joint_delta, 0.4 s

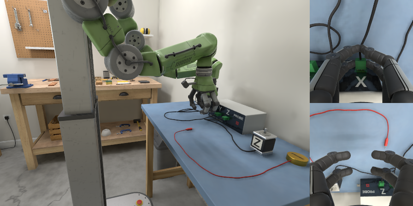R joints -9 -54 74 87 134 128 53, 353 -155 136, 8 1 -100, -1 100 1, 37, tips 18 -27 131, 18 26 131, -18 26 131, -18 -26 131. L joints -16 22 7 69 137 124 61, 543 66 52, -2 0 -100, 3 100 0, 0, tips 19 1 145, 18 -7 147, -18 -17 145, -18 15 145. Torso joints 841. Base. Camera -14 -683 350, 28 92 -29, 96 -29 2

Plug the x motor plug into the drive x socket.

R501505500494500501499501t500500500i500500500m500500500r500500500 L505535488465514475509500t500458460i500556437m500557447r500445448 B500500500
